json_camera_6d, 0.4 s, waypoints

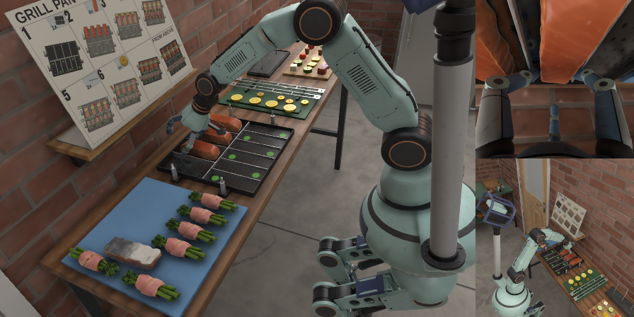R -170 -57 1158, -39 62 68, -73 23 -64, 77, tips 0 -37 146, 31 24 150, -55 32 146. Base. Camera 692, -10 -78 -62
{"arm": {"position": [-0.170, -0.057, 1.158], "rotation": [0.554, 0.746, -0.369, -0.734, 0.230, -0.638], "gripper": 0.077, "thumb": [0.000, -0.037, 0.146], "index": [0.031, 0.024, 0.150], "middle": [-0.055, 0.032, 0.146]}, "base": [0.000, 0.000, 0.000]}

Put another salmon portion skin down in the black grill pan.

{"arm": {"position": [-0.170, -0.056, 1.158], "rotation": [0.555, 0.746, -0.368, -0.734, 0.230, -0.639], "gripper": 0.079, "thumb": [0.000, -0.034, 0.147], "index": [0.037, 0.022, 0.148], "middle": [-0.055, 0.032, 0.146]}, "base": [0.000, 0.000, 0.000]}
